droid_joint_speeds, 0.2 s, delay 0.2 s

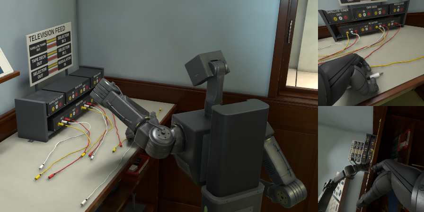R joints -49 10 7 126 131 -57 1, 245 -116 -5, 2 86 50, 98 8 -18, 81, tips 13 -11 103, 18 89 104, 4 90 105, -10 90 102, -23 87 86. L joints 118 24 -135 120 -135 66 -10, 538 92 12, 39 -38 -84, -70 -72 0, 10, tips 14 -23 90, 14 -56 91, 5 -36 62, -9 -34 55, -18 -32 50. Torso joints 562. Base. Camera -1150 865 892, 83 -44 -36, -46 -89 3

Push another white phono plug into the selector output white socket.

[0.00, 0.00, 0.00, 0.00, 0.00, 0.00, 0.00, 0.00, 0.000, 0.000, 0.000, 0.000, 0.000, 0.000, 0.000, 0.000, 0.000, 0.000, 0.000, 0.000, 0.000, 0.000, 0.000, -0.03, 0.00, 0.01, -0.01, -0.01, 0.01, -0.01, 0.87, 0.000, 0.000, 0.000, 0.000, 0.000, 0.000, 0.000, 0.000, 0.000, 0.000, 0.000, 0.000, 0.000, 0.000, 0.000, 0.000, 0.000, 0.000, 0.00]
